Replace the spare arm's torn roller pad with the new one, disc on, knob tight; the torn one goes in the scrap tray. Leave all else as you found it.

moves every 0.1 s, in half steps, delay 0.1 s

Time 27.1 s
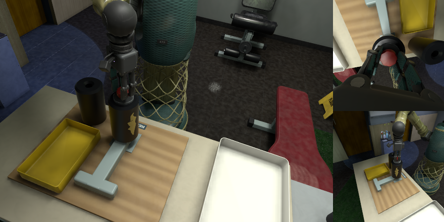C545 R480621396500600500425500566039e422549501

R504498503500388500500
R504498503500388500500
R504500503500388500500
R504500503500388500500
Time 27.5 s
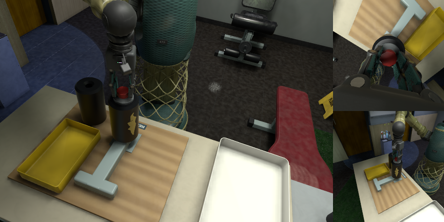C545 R479621396500600500400500490039e415556498

R504500503500388500500
R504500503500388500500
R504500503500388500500
R504500503500390500500
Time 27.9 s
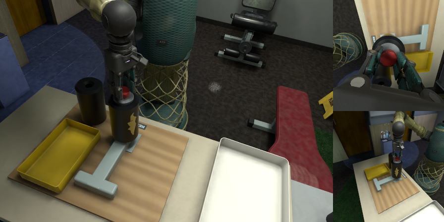C545 R479621396500600500440500420039e409564495

R502500504500392500500
R502500504500392500500
R502500504500392500500
R502500504500392500500
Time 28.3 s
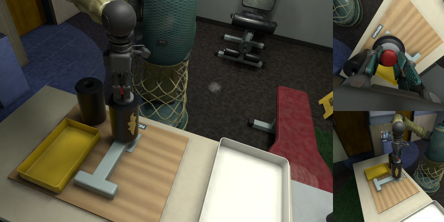C545 R479621396500600500516500401039e406570492

R502500504500394500500
R502500504500394500500
R502498504500392500500
R502498504500394500500
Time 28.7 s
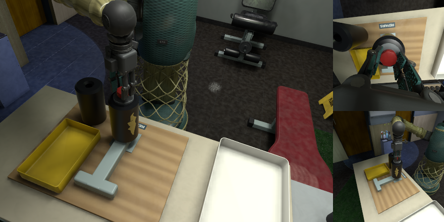C545 R480621396500600499581500442039e404576490

R501498502501394502500
R501496502501416502500
R501498502502460499500
R499500503502490499500
